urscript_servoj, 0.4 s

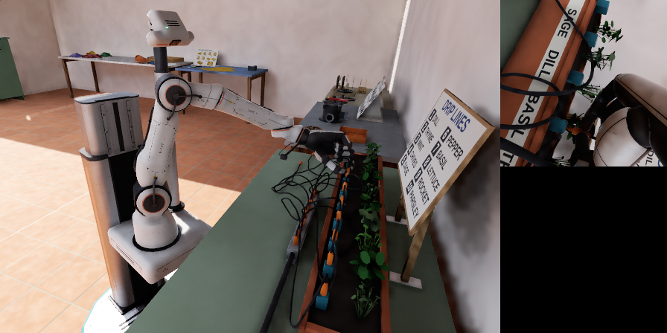R joints -64 9 106 -104 42 23, 522 514 967, 89 -21 -41, 24 97 1, 0, tips 25 53 154, 26 79 157, 9 64 89, -14 61 79, -31 59 72. Torso joints 306. Base. Camera 882 -432 1420, -60 68 -43, 74 67 3
servoj([-1.1183, 0.1650, 1.8546, -1.8158, 0.7256, 0.4009])
rq_move(255)
set_thumb([0.025, 0.053, 0.154])
set_index([0.026, 0.079, 0.157])
set_middle([0.009, 0.064, 0.089])
set_ring([-0.014, 0.061, 0.079])
set_little([-0.031, 0.059, 0.072])
set_torso([0.306])
set_base([0.000, 0.000, 0.0000])

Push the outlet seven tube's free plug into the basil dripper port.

servoj([-1.1184, 0.1719, 1.8612, -1.8329, 0.7263, 0.4224])
rq_move(254)
set_thumb([0.026, 0.058, 0.152])
set_index([0.027, 0.074, 0.154])
set_ring([-0.014, 0.062, 0.079])
set_little([-0.030, 0.059, 0.072])
set_base([0.000, 0.000, -0.0001])
